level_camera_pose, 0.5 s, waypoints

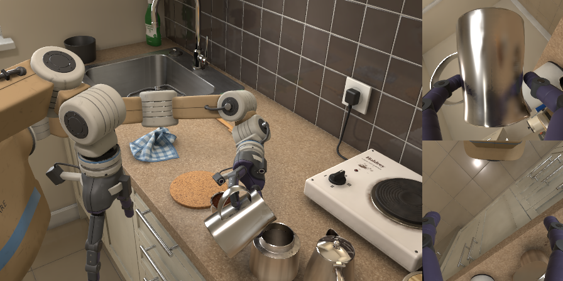R -157 514 505, 0 100 0, 20 0 98, 126, tips 0 -74 146, 0 74 147. L 71 534 591, -10 15 -98, 51 86 8, 74, tips 0 47 146, 0 -43 146. Camera 699, 0 53 85, 100 -1 0
R461628376500600500520500598126t500500500i500500500 L518634398490515402551586508074t500500500i500500500

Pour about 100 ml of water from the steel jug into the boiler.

L519633398488504401533594499059t500464492i500550483
